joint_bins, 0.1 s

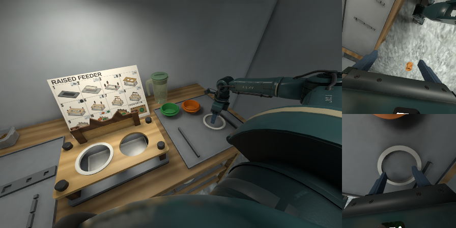R joints 65 87 -86 88 -91 70 -19, 361 -556 46, -1 -1 -100, 33 -94 0, 68. L joints 108 105 -79 132 106 -113 131, 239 411 277, 1 0 -100, -98 -18 -1, 110. Torso joints 400. Base. Head -36 42. Camera 97 -50 534, 60 -44 -67, -59 -81 0

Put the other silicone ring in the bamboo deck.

125 126 126 125 128 124 128 157 128 128 128 128 128 128 128 255 128 128 128 128 128 128
